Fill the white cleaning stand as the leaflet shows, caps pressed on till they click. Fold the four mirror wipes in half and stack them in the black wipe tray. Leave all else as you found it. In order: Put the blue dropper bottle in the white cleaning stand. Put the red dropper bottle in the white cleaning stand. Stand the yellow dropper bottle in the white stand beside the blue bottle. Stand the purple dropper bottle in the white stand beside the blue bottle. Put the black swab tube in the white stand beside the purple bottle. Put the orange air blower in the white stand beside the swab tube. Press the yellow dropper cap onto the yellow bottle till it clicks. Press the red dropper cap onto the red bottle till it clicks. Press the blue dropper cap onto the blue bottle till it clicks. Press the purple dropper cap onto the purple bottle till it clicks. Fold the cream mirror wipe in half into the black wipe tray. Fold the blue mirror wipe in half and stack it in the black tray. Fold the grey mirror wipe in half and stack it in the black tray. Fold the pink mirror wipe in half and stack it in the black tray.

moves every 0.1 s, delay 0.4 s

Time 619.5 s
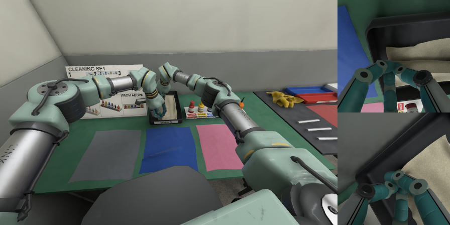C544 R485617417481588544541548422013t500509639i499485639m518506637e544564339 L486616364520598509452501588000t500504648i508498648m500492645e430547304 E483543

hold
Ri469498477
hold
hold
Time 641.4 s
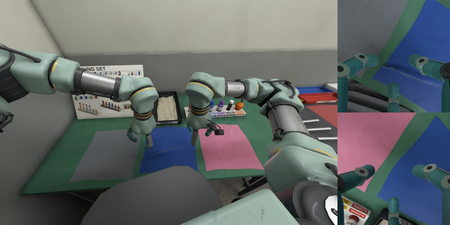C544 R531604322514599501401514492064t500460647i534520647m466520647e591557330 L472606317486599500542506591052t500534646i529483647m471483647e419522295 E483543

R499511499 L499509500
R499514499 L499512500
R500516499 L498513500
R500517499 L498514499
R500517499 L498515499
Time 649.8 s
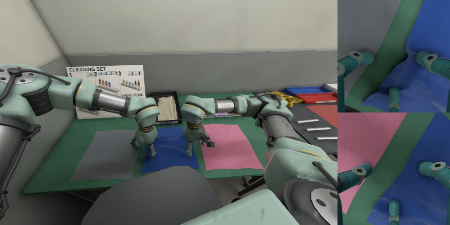C544 R530624323513599500401513492078t500456647i543526645m460525645e591570330 L473624319487599499543507590072t500545645i536479647m461479645e420535301 E483543

R502503499i501498501m493500502 Lt500512503i519489506m484491505
R503503499i500497501m494499502 L496501498t500516504
Ri499496501m495497501 Lt500516503m490494502
R503503500i499495500m496496501 L497503500t500515503m491494502
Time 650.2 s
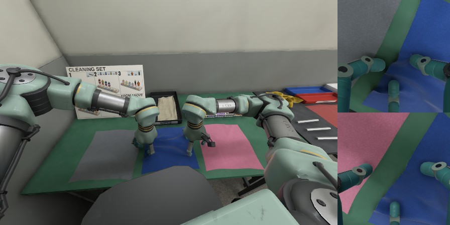C543 R531622324513599500401513492081t500456647i544527647m458527646e593569330 L474624321487599499544507590030t500529643i516491640m482489641e421534302 E483543

R504503500i498494500m497495501 L497503501t500516503m491494502
Ri498494500m498494501 L497503501t500516503m491494502
Ri497498500m499493501 Lt500516502m492494501
Rm500491500 Lm492494501
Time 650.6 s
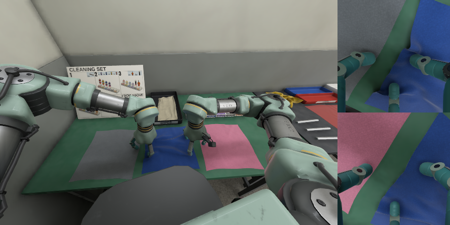C544 R531623323512599501401512492081t500456647i542527647m457527647e593570329 L472624319487599498543507590059t500536645i535480647m469483645e419535300 E483543

Ri498501499m501490500 Lt500515501
Rm502489500 Lm494495501
Rm503490500 Lt500515501
Rm504491499 Lm495495501
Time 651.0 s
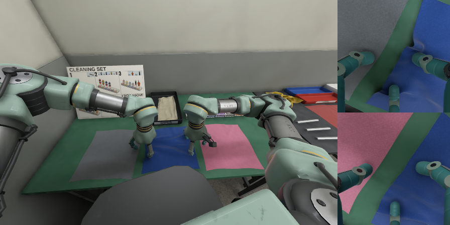C544 R531623324512599502401512491078t500456647i540521647m457528647e593570329 L471624319487599499543507590066t500540647i536479647m464480647e419535300 E483543

Rm505491499
hold
Rm504495500
Ri500499501
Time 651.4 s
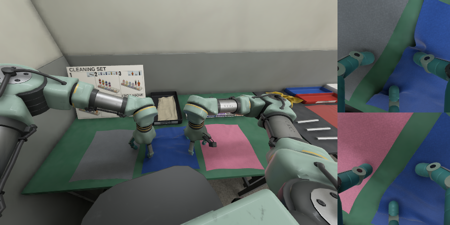C544 R531623324513599502401513491075t500456647i539522646m457524647e593570329 L471624319487599498543507590067t500542646i536479647m463479647e419535300 E483543

R501502499m502498500
Rm501499500
Rm501500500
Ri500498501m501501500
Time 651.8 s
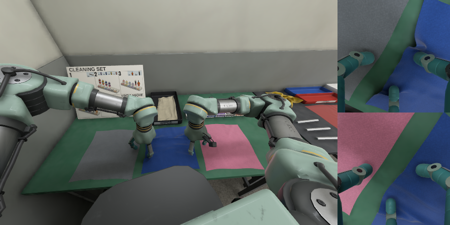C544 R531624324513599500401513492071t500456647i538523646m461516646e593570329 L471624318487599498543507590068t500542646i536479647m463479647e419535300 E483543

R501501499m501502500 Lm496495501
Rm501503500
R501500499m501503500
R501499499m501504500 Lt500513501
R501498499m501505500
R500497499i501497500m499503500
Lt500513501
R499497500i500501500
Lt500512501
hold
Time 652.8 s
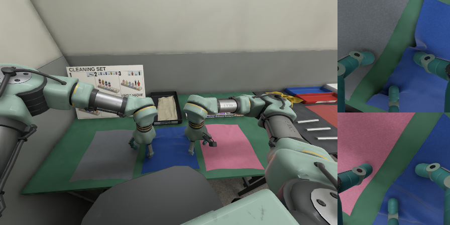C544 R532623323514599500401513492071t500456647i538522647m463522646e593570329 L471624318487599498543507590067t500542646i536479647m463479647e419535300 E483543

hold
hold
hold
Lt500511501
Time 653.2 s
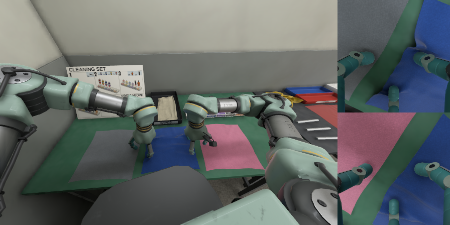C544 R532623324514599500401514492072t500456647i538522647m462522646e593569329 L471624319487599498543507590068t500542646i536479647m463478647e419535300 E483543

R499499500
hold
Lm497496501
Lt500510501
hold
Rt500502500i498499499m501499500 Lm497497501
R499499500t500503500i496498499m504498500
R499499501t500501500i499500500m500499500 Lt500509502
R499499503500499500500t500504499i495497499m504497499
R498499504499498500500t500501500i500500501m501499500
R498499505499497500500
R498499505499497500500i501501500 Lm497498501
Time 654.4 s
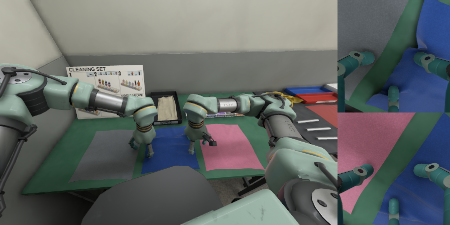C544 R532623324514599500401514492068t500458647i536521646m464521646e593569329 L471624318487599498543507590068t500542646i536479647m463478647e419535300 E483543

R498499504500497500500 Lt500509501
R498499503
hold
hold
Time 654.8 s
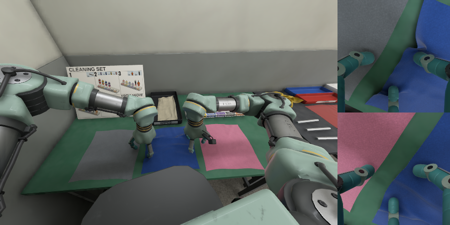C544 R531623326514599499402514489066t500459647i535521647m465520646e593569329 L471624319487599498543507590068t500541646i536479647m463478647e418535300 E483543

Lm497499501
Lt500508501
Lm498499501
hold
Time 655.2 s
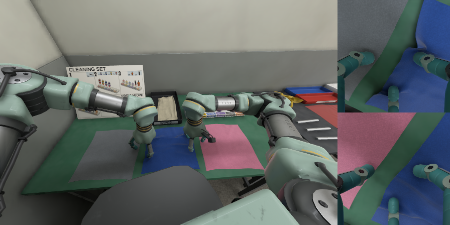C544 R531623327514599500402514487066t500459647i535521646m465520646e592569329 L471624318487599498543507590067t500541646i536479647m463478647e419535300 E483543

R500500499
L499505500500499501500
R500501499 L499505500500498501500
R500502499 L500505500500497501500
R499503500 Lm497500501
R499503500 L500505501500497501500
R500503499499500499500m499501501
R500503499 L500505501499498501500m496501501
Lm495502501
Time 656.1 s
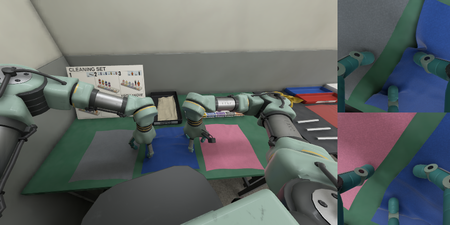C543 R532623328513599500402513488065t500459647i535521646m465520646e594568330 L473623320487599498541507591067t500541646i536479647m464478647e420534302 E483543

Ri501500501 Lt500508502
Rm498503502 Lm494503501
hold
R501504499i500501501 Lm494503500
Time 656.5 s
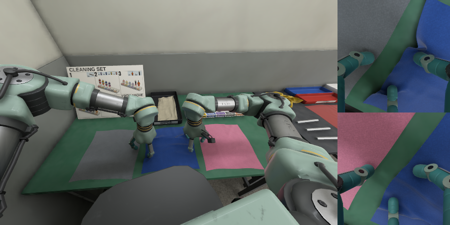C544 R531624327513599500402513487065t500459647i535520646m465519646e592569329 L471624319487599497539507592066t500541646i536479647m465477647e419535300 E483543

Rm497504502
hold
Ri501501500
Rm496505502
Rt500502500i498500500m499503502 Lt500504501i498501499m498501500
R500504498t500510500i491495500m508496501 Lt500492501i491505500m508504501
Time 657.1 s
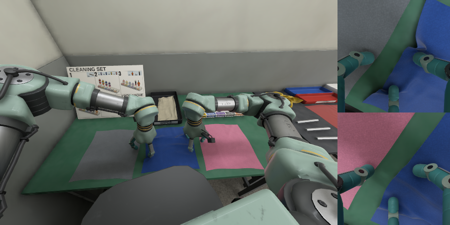C544 R531624327513599500402513487065t500459647i535520647m466519646e593569329 L472624319487599498539507592067t500541646i536479647m463480646e419535300 E483543

Rt500512500i489494500m510495501 L500506500t500489500i489506500m510505500
R499504498t500512500i489494500m511494500 Lt500488500i490506500m510506500
Rt500505500i495497500m511495500 L500506499t500496500i495503500m511507500
R500505496t500505500i495497500m506498500 Lt500501500i495503500m511508500
Rm506498500 L499506496t500491498i491505497m508506497
R500505495t500502500 L500506497t500480493i479512489m520512490
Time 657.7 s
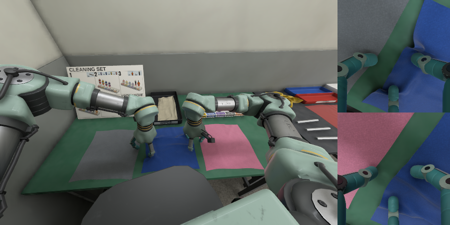C544 R530624328513599501402513487050t500469647i528516647m468517647e592569330 L472624320488599498539507592056t500536647i527484647m465478647e419535300 E483543

R500505495 L501506497t500470488i471517481m530518482
R500505495 Lt500472487i475514483m525514484
R500505495m506499500 L501500499t500486494i487508493m514508493
R500505495 L501499499t500497501i492502499m508502499
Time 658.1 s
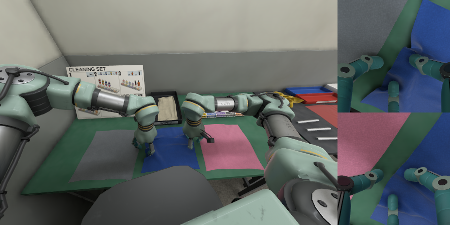C544 R530624327513599502402513488040t500475647i522513647m470515647e592569329 L473624320487599498538506592039t500533647i519489645m476486646e420535300 E483543

R500505495m504502500 L502499500t500502504i498498503m502498503
R500505495t500504499i495498498m507501499 Lt500505504i503496505m498495504
R499505495t500508497i491495496m512498497 L502500499t500503504i503496505m498496504
Rt500511496i486493494m518495495 L501500499t500502504i501498504m499498503
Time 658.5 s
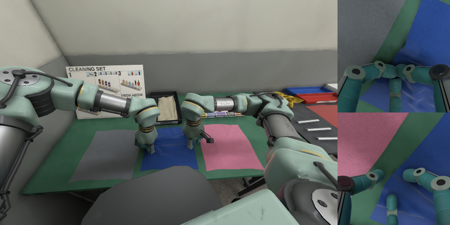C544 R529624327513599502402513488039t500475647i521512647m469513647e591569329 L473626318486599497538508592001t500510639i505500638m490497639e421536300 E483543

Rt500509496i488494494m518495495
Rt500493503i508505504m501504503 Lt500503503
Ri512507505m496504505
R500499499m494505506 Li500500501m497498502
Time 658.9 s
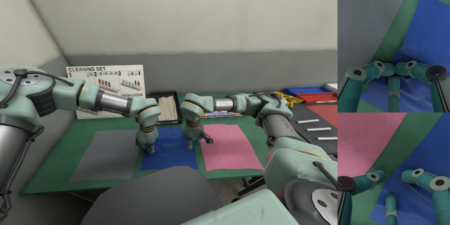C544 R529624327513599501402513488029t500481645i516509644m472511645e590570330 L473625319486599497538508592004t500510642i507496644m489494643e422536301 E483543

Ri510505504m493506506 Lt500505503i501500501
Rt500499500i509505504m492507506
Ri509505503m490507505
Ri509505503m489508505
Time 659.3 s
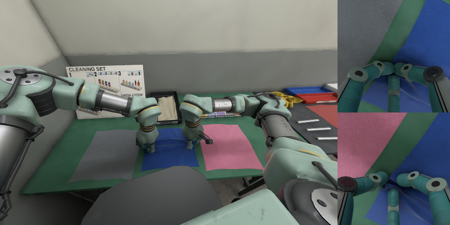C544 R529625326514599500402514487023t500478647i514509644m484509643e590570330 L473625319486599497538508592003t500508643i507496645m490494644e422536301 E483543

Ri509505503m488508505 Li501499501
Rm487509505
Rt500502500i507504503m489507505 Lm496498503
R499503499t500506500i499499502m500500503 L501502499t500499500i493504496m504502498
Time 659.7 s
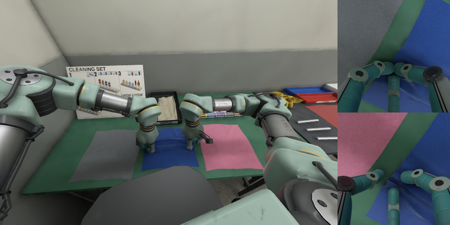C544 R529624326514599499402514487027t500476647i519511646m484509645e590570330 L473625319486599497538508592003t500508644i507496645m489494644e422536301 E483543

R497503499i498499501m502499502 L502502499t500490495i483510488m515508491
Rt500506500i497498501m503499501 L503502499t500482489i474515477m524514481
R497504499t500506500i495499500m504499500 L503502499t500482488i473516476m526515480
R498504498t500506499m505500500 L503502498
R497504498t500506500i494500500m505500500 L504502499501500500500
R497504499t500505500i494501500m505500500 L504502499
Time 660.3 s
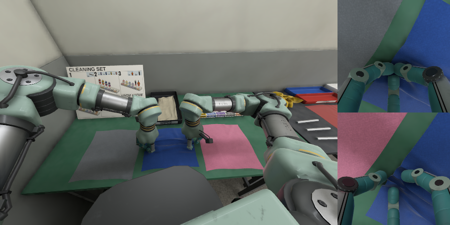C544 R528624326514599500402514487022t500481647i520509646m485507646e590570330 L474625319486599497538508592000t500507643i505497645m490495643e422536301 E483543

R497504499t500505500i494501500m505500500 L505502499
R498504500501500500500t500505500i493502501m505500501
Rt500506500
R499504500t500507499i493502500m505500500
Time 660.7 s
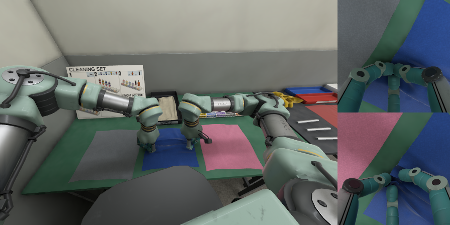C544 R528624326514599499402514487013t500488647i518505646m488504646e589570331 L475625319486599497538508592000t500506643i505497644m491495643e423536302 E483543

Rt500502499i491502500m502502500
Rt500502498i491501499
Ri492500500
hold
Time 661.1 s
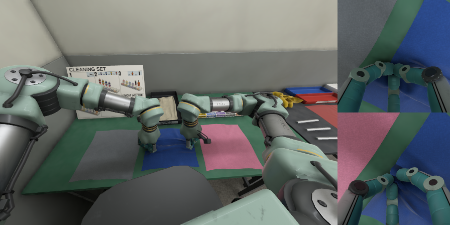C544 R527624326514599499402514487008t500491649i517503647m490502647e588570331 L475625319486599498538508592000t500506643i505497644m491495643e424536302 E483543

Ri492500500
Ri492500499
Ri491500499
Ri491500499
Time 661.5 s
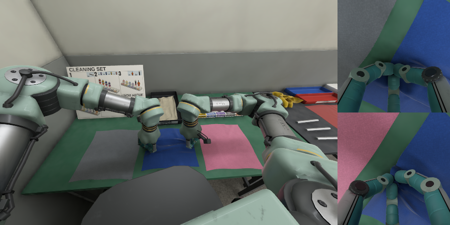C544 R527624326514599499402514487005t500491648i513502647m491502647e588570331 L475625320486599498538508592000t500506643i505497644m491495643e424536302 E483543

Ri491500499
R501504502i490500499
R501503502i490499498 L502500499
R501502502t500508496i487498493m509495495 L502498499
R501500502t500518490i475491483m521488486 L502496499
R501496501t500525483i468485472m530482475 L501493499
R500493500t500527482i466484470m532481472 L501491499t500485491i476513480m522512484
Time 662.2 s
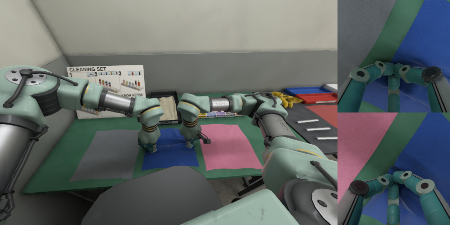C544 R527624326514599499402514487003t500491648i510500649m491505647e588570332 L475625320486599498538507592000t500506643i505497644m491495643e424536302 E483543

R499491498m531481472 L500490498t500491495i483510488m515508491
R498490498501500500500 L500490498t500495498i488506492m510505495
R498490498t500526482 L499491498501500500500
R498491499501500500500 L500492499
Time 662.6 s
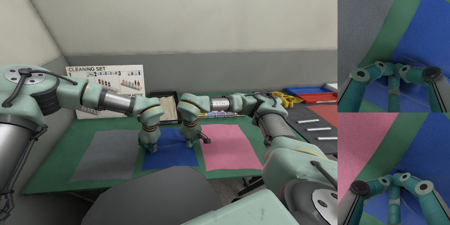C544 R527623326514599499402514487000t500493647i507501647m493505646e588569331 L476624319486599497538508592000t500506643i505497644m491495643e424535301 E483543

R499493499 L500494499t500494497m511506494
R499495499 L500495499i487507492
R500496499
hold
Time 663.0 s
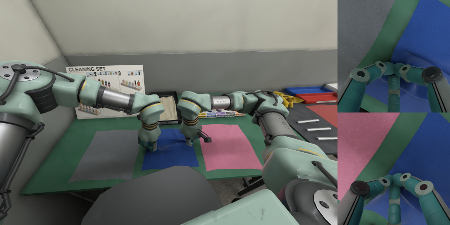C544 R526621325514599500402514487000t500494647i506501647m494505646e587568331 L476621319486599498538507592000t500507644i505498645m490495644e423533300 E483543

L499498499t500493497
hold
R499499499
hold
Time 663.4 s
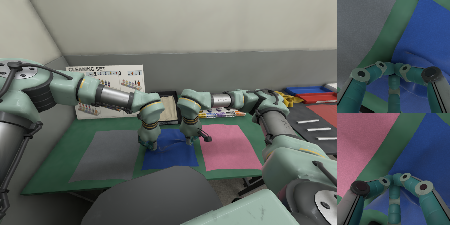C544 R526619325514599501402514487000t500494647i506501647m494505646e587567331 L476620319486599498538507592000t500507644i505498645m490495644e423532300 E483543

Lm512506493
hold
L500498499t500493496
R499497498 L500496499
R499494498 L500493499
R499490499 L500490499
R499487499 L500487499500500499500
R499485499 L500485499
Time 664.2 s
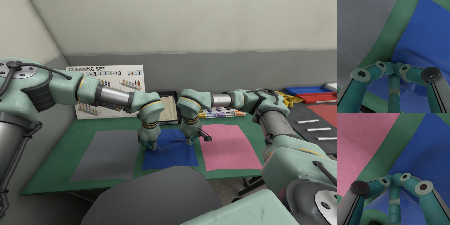C544 R526619326514599501402514488000t500494647i506501647m494505646e587567331 L476619319486599498538507592000t500507644i505498645m490495644e423532300 E483543

R499483499500500501500 L499483499501500499500
R499481499 L499481499
R499480500500500501500 L500480499
R499479500 L500479499500500499500
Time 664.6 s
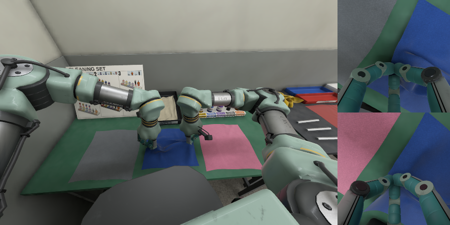C544 R526616325514599501402514488000t500494647i506501647m494505646e587564332 L476616319486599498538507592000t500507644i505498645m490495644e423529299 E483543

R499479500500500501500 L500480500
R500479500 L499480500500500499500
R500480501501500501500 L499480500
R499480501501499501500 L499480500500499499500
